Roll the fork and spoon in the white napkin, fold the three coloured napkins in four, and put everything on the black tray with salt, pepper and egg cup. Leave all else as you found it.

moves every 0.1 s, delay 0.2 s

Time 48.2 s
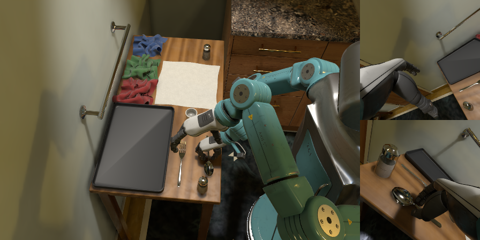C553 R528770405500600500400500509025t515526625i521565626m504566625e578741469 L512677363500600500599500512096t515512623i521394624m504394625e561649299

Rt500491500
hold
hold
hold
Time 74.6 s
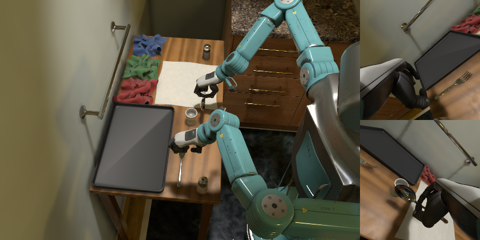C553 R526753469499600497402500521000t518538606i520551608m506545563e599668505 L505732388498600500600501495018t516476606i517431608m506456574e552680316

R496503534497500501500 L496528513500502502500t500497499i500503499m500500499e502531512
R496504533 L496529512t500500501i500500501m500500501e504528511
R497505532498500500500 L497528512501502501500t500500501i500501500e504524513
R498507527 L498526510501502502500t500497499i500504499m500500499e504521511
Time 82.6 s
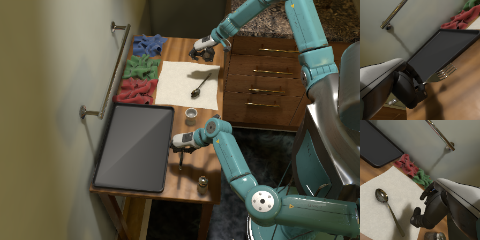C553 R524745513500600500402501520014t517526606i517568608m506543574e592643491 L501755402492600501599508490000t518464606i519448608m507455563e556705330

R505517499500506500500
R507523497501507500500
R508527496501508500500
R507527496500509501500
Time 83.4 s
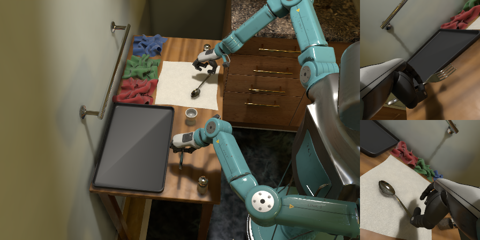C553 R529761510500600500408500538014t517526606i517568608m506543574e604662504 L502755402492600501599508490000t518464606i519448608m507455563e556705330

R501515499
R501512501
R501511500
R500511500
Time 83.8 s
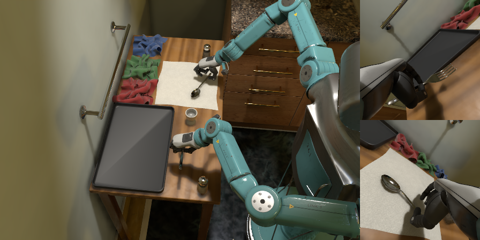C553 R530769509500600500410500543014t517526606i517568608m506543574e605670506 L501755402492600501599508490000t518464606i519448608m507455563e556705330

R499511500
R499510501
R498507501500499500500
R497504503501498500500
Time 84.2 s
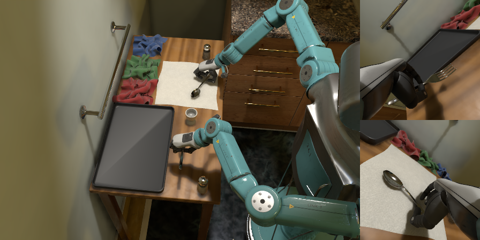C553 R530774510500600500410500543014t517526606i517568608m506543574e603675507 L501755402492600501599508490000t518464606i519448608m507455563e556705330

R495501503500498500500
R494500503500497500500
R493500503500496500500
R493500503500495500500
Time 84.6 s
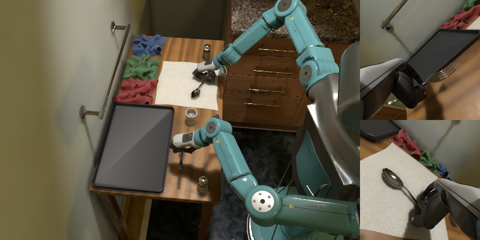C553 R528775511500600500409500541014t517526606i517568608m506543574e603676507 L501755402492600501599508490000t518464606i519448608m507455563e556705330

R493500503500495500500
R492499502500494500500
R493500502500493500500
R493500502500493500500
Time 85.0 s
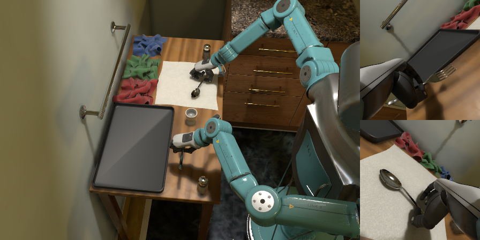C553 R526775512500600500406500534014t517526606i517568608m506543574e602677507 L502755402492600501599508490000t518464606i519448608m507455563e556705330

R493500502500494500500
R493500502500495500500
R493500501500495500500
R493500501500495500500
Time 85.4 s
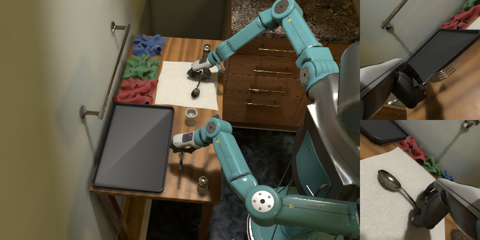C553 R522775513500600500403500524014t517526606i517568608m506543574e600679506 L501755402492600501599508490000t518464606i519448608m507455563e556705330

R493500501500495500500
R493500500500495501500
R495500500500496501500e497501500
R497500501500497500500e496500500
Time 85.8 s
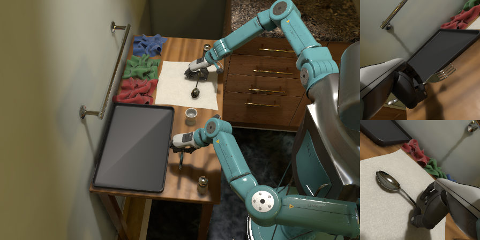C553 R520775513500600500402500518014t517526606i517568608m506543574e599680506 L501755402492600501599508490000t518464606i519448608m507455563e556705330

hold
hold
hold
hold
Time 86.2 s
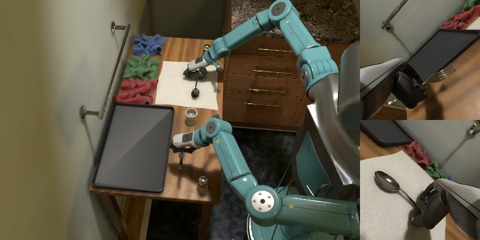C553 R518775513500600500401500515014t517526606i517568608m506543574e598681506 L501755402492600501599508490000t518464606i519448608m507455563e556705330

hold
R501500499
R503500499
R504498500
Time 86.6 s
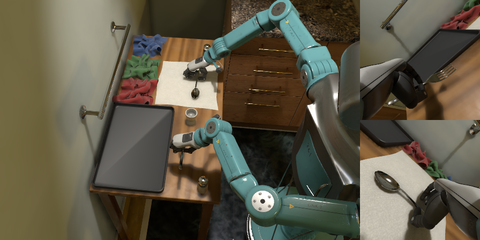C553 R518775513500600500401500515014t517526606i517568608m506543574e598681506 L501755402492600501599508490000t518464606i519448608m507455563e556705330

R505496500
R504491500
R502486499
R502483500
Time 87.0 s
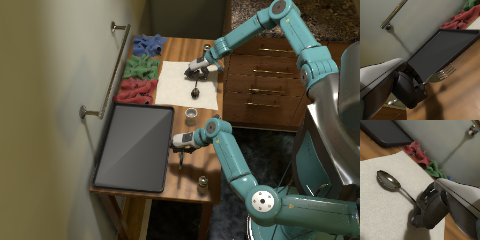C553 R520774513500600500401500515014t517526606i517568608m506543574e598678506 L501755402492600501599508490000t518464606i519448608m507455563e556705330

R502482501
R504480506e497476494
R506478511e505482497
R507474515500499500500e519491501
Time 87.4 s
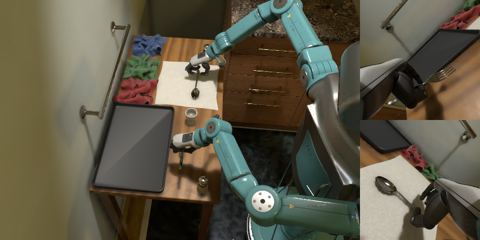C553 R521766513500600500401500515014t517526606i517568608m506543574e597670505 L501755402492600501599508490000t518464606i519448608m507455563e556705330

R508474517500498500500e528500504
R509472518500497500500
R510473518
R509473519500498500500
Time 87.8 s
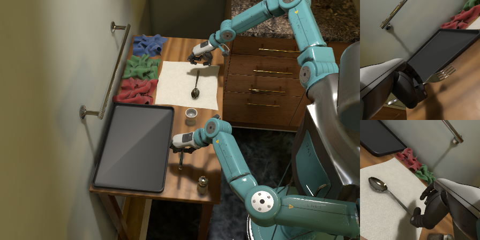C553 R524756520499600500401499513014t517526606i517568608m506543574e603665505 L501755402492600501599508490000t518464606i519448608m507455563e556705330

R509474518
R507479515500499500500
R505486510500499499500
R502494505
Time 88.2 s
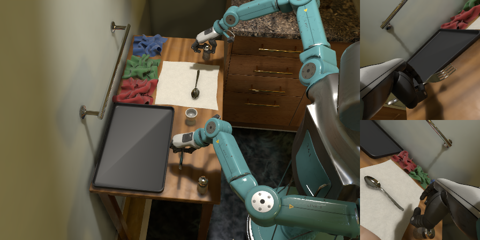C553 R528745527499600500401499511014t517526606i517568608m506543574e612665505 L501755402492600501599508490000t518464606i519448608m507455563e556705330

R501498502
hold
hold
hold
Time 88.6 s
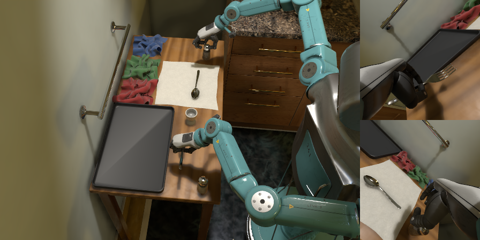C553 R529742529500600500400500510014t517526606i517568608m506543574e614664505 L501755402492600501599508490000t518464606i519448608m507455563e556705330

R499500499 L500499499
R499500496 L500499496 B500498499
R498500493 L500500493 B500495498
R498500491500499500500 L501500490500499500500 B500493497
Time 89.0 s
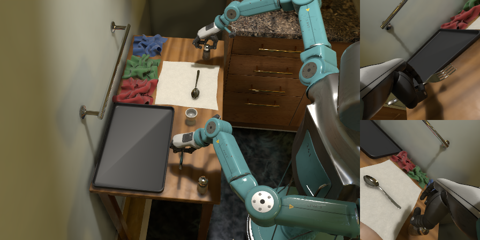C553 R529742529500600500400500510014t517526606i517568608m506543574e614664505 L502755401492600501599508490000t518464606i519448608m507455563e556705330

R497500488 L501500487 B500491496
R496499485500499500500 L501500484500499499500 B500489495
R496500483500499500500 L500500481500499499500 B500488494
R495501481 L501500480500498500500e497499479 B501486494
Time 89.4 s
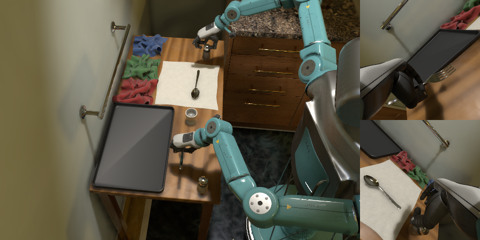C553 R529742529500600501401500510014t517526606i517568608m506543574e614662509 L502755401492600501599508490000t518464606i519448608m507455563e554706329

R495500479500498500500 L501500478e498498478 B501485494
R494500478 L501500477500499500500e498499478 B500485493
R495500478 L501500477500499499500 B500485493
R496500478499499500500 L502500477500498499500 B500485493
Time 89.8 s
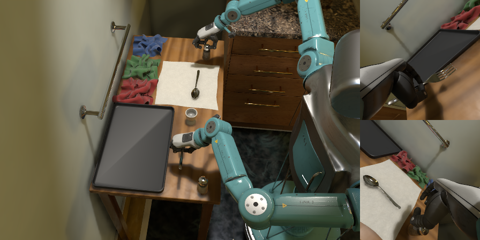C553 R529742530500600501400500510014t517526606i517568608m506543574e613658514 L501755402492600501599508490000t518464606i519448608m507455563e551706328

R495500479499498500500e490487494 L501500478 B500485493
R495500481e488486493 L501500480500499500500 B500486494
R496500482500499500500 L501500481500499500500 B500488495
R496500484 L500500483 B500489495
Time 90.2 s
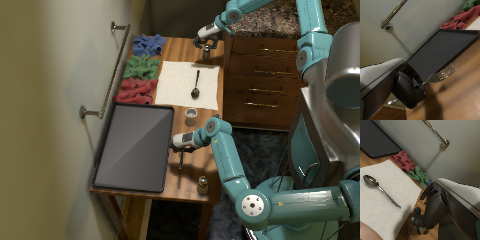C553 R529742530500600500401500510014t517526606i517568608m506543574e612654518 L502755402493600501599507490000t518464606i519448608m507455563e550706328

R497500487500499500500 L500500486500499500500 B500491495
R498500490 L501500490 B501493497
R498500492 L501500493500499500500 B501495498
R499500495500499500500 L500500495
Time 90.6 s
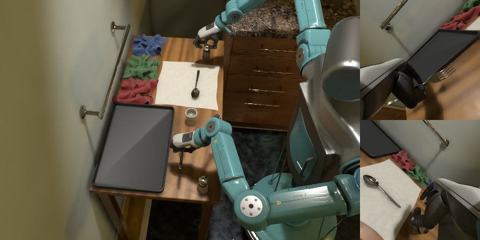C553 R529742530500600500401500510014t517526606i517568608m506543574e608649521 L502755402493600501599507490000t518464606i519448608m507455563e549707327

hold
hold
hold
hold
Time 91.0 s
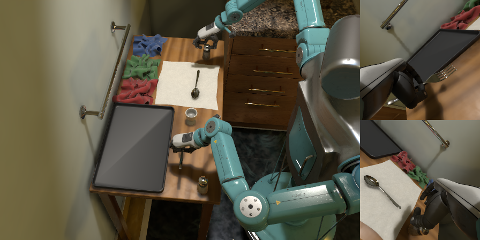C553 R529742529500600500400500510014t517526606i517568608m506543574e607647521 L502755401493600501599507490000t518464606i519448608m507455563e549707327

hold
hold
hold
Re504504503
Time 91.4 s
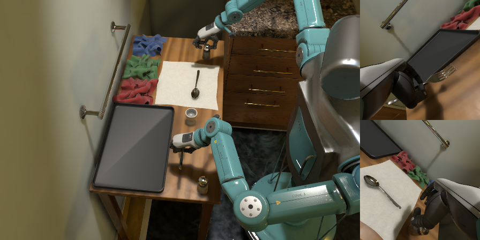C553 R529742529500600500400500510014t517526606i517568608m506543574e607647521 L502755401493600501599507490000t518464606i519448608m507455563e549707327

Re509509506
Re512513508
Re513515508
Re513517508
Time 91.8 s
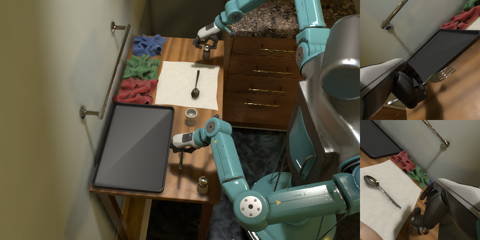C553 R529742529500600500400500510014t517526606i517568608m506543574e609649522 L502755402493600501599507490000t518464606i519448608m507455563e549707327

Re513518508
Re512518507
Re511519507
R500500498
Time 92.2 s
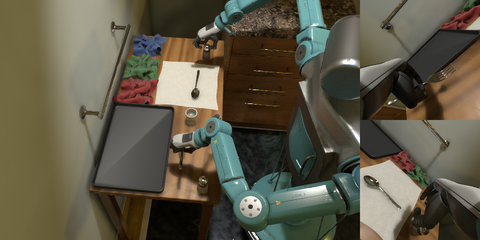C553 R529742529500600500400500510014t517526606i517568608m506543574e614656526 L501755402493600501599507490000t518464606i519448608m507455563e549707327

R499499495 L500499500
R497498488500499500500 L501499500500499500500
R495496481500498500500 L501498500500498500500
R494495475500497500500 L501497501500497500500
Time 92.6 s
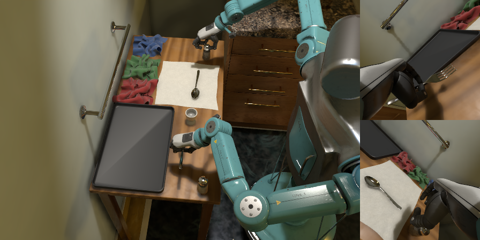C553 R529742528500600500400500510014t517526606i517568608m506543574e617661527 L502755401493600501599507491000t518464606i519448608m507455563e549707327

R493495471500497500500 L502496500500497500500
R492494469500497500500 L502496500500497500500
R491494468500497500500 L501496500500497500500
R491494468500496500500 L501496501500496500500
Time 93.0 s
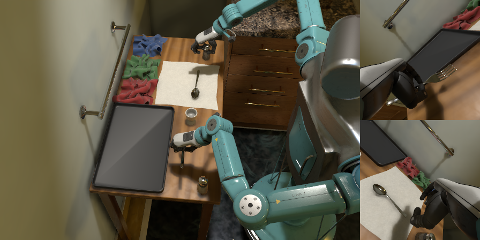C553 R526740517500600500400500506014t517526606i517568608m506543574e616662528 L502753402493600501600507494000t518464606i519448608m507455563e549707328

R492495468500496500500 L502496501500496500500
R492494468500497500500 L502496500500497500500
R492494468500497500500 L502496500500497500500
R492494468499497500500 L502496501500497500500
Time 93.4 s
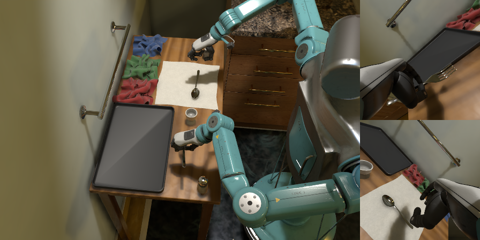C553 R522737504500600501400500501014t517526606i517568608m506543574e612667529 L503752402493600500600507500000t518464606i519448608m507455563e548706329

R492494468499497500500 L502496501500497500500
R492494469500496500500 L501496500500497500500
R492494468500496500500 L501497500500497500500
R491494468500497500500e474546493 L501497501500497500500
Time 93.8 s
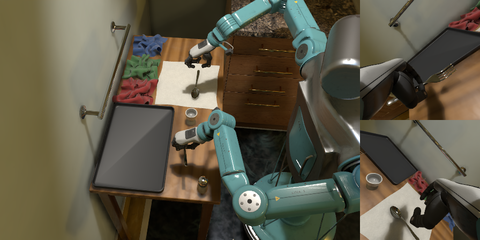C553 R519735490500600500400500496014t517526606i517568608m506543574e606679531 L504750402493600500600507504000t518464606i519448608m507455563e548706331

R491494468500497500500e470540488 L502496501499497499500
R491494468500497500500 L502496500499497499500
R492495468500496500500 L502496500500496500500
R493495470 L501497500
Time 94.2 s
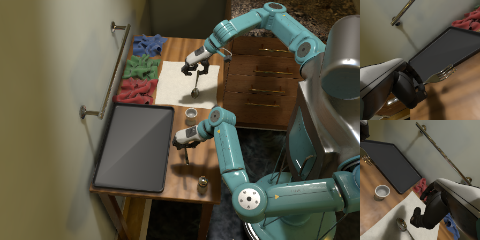C553 R515732477500600500400500491014t517526606i517568608m506543574e595698528 L504749402493600499599507508000t518464606i519448608m507455563e548706332

R494495473500497500500 L501497501500497500500
R495496479 L501498500
R496497486500498500500 L501498500
R498498493
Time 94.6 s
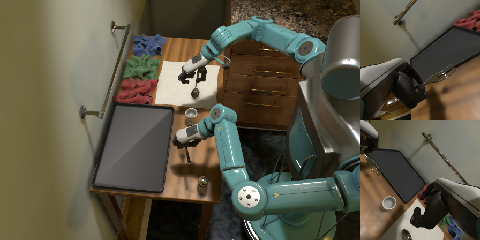C553 R512730464500600500401500487014t517526606i517568608m506543574e581708519 L505747402493600499599507513000t518464606i519448608m507455563e548705334

hold
L500500500500499500500
hold
L500500500500500500500
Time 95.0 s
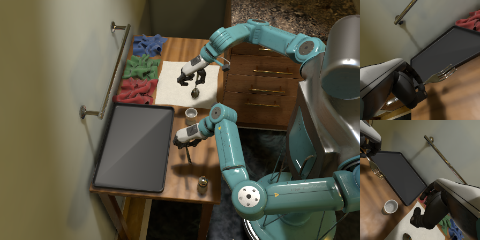C553 R512729463500600500401500486014t517526606i517568608m506543574e579709518 L505747402493600499599507513000t518464606i519448608m507455563e548705334

R500501500
L500501500
R500501500e503497500 Le502495500
Re505493499 Le504492501
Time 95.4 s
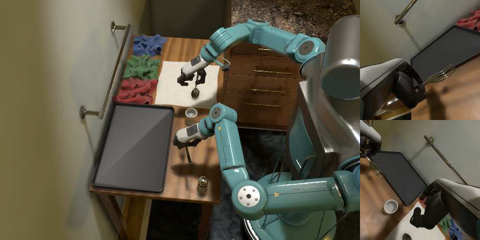C553 R512730463500600500401500486014t517526606i517568608m506543574e579709518 L505747402493600499599507514000t518464606i519448608m507455563e548705334

R500501500e507491499 Le507490501
Re508490499 Le508491502
Re508488499 L500501500e509489502
Re509487499 Le509488502
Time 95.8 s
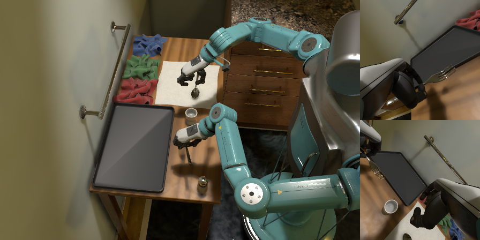C553 R512730463500600500401500486014t517526606i517568608m506543574e581707518 L505747402493600499599507514000t518464606i519448608m507455563e549702334

Re509486498 Le510487503
Re509486498 Le510486503
Re508486497 Le510486504
Re508487497 L500500500e509487504
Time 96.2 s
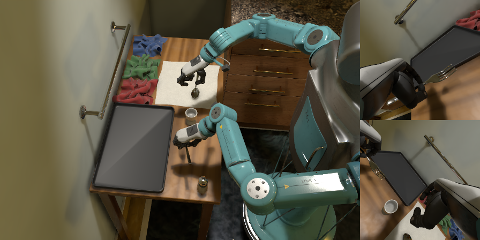C553 R512730463500600500401500486014t517526606i517568608m506543574e584701517 L505747402493600499599507514000t518464606i519448608m507455563e553697335

R500500500e507487498 Le509488504
R500499500e506489498 Le507490503
R500499500e505491498 L500499500e506491503
Re504493498 L500499500e505493502
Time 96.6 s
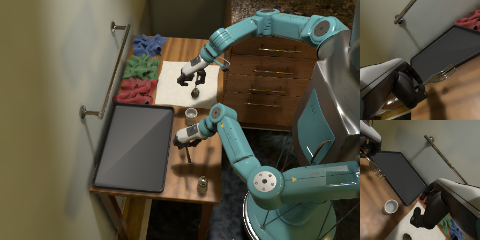C553 R512730463500600500401500486014t517526606i517568608m506543574e588696516 L505747402493600499599507514000t518464606i519448608m507455563e557692337

R500499500 Le503495501
hold
hold
hold
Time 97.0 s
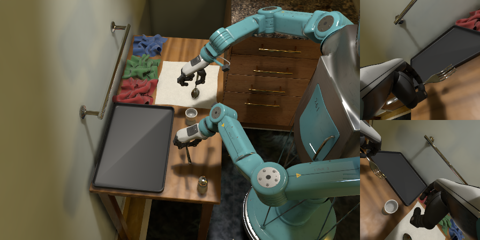C553 R512730463500600500401500486014t517526606i517568608m506543574e589693515 L505747402493600499599507514000t518464606i519448608m507455563e559689338

hold
hold
hold
B500498499
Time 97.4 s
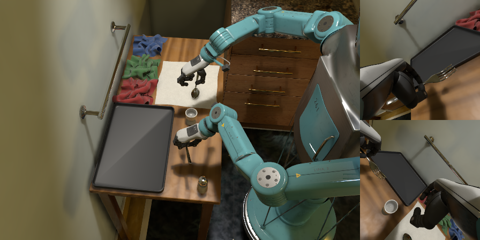C553 R512730463500600500401500486014t517526606i517568608m506543574e589693515 L505747402493600499599507514000t518464606i519448608m507455563e559689338

B502492496
B505481491
B508469486
B511459482
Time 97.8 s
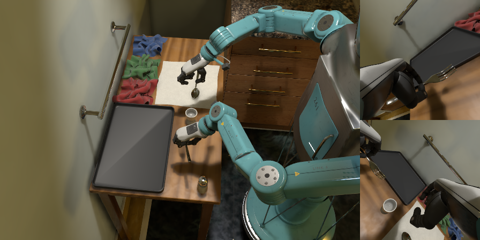C553 R512729465500600500401500487014t517526606i517568608m506543574e589693517 L505747405493600499599507513000t518464606i519448608m507455563e558689340

B513450478
B514444475
B515440473
B515438472
